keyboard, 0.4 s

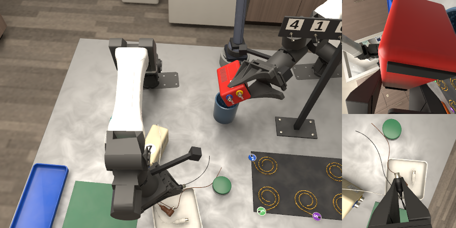R 9 755 298, 37 93 -1, 42 -18 -89, 12. L 165 674 536, -72 32 -61, 52 84 -17, 50. Camera 850, -1 82 57, 100 1 0

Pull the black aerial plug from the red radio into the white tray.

R> a6 f1 s4 i1 e1 x5 L> a30 r16 s15 i5 q2 j14 x10
